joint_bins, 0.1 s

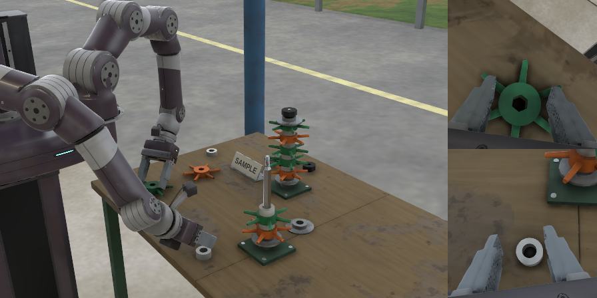R joints -43 66 28 57 88 42 41, 349 293 52, -21 72 -66, 96 27 -1, 50. L joints 117 51 39 89 5 43 -1, -6 351 28, 35 -57 -74, -85 -52 -1, 62. Torso joints 777. Base. Camera 1242 -243 731, -76 52 -40, 57 82 -2

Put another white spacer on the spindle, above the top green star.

128 128 128 128 128 128 128 136 128 128 128 128 128 128 128 168 128 128 128 128
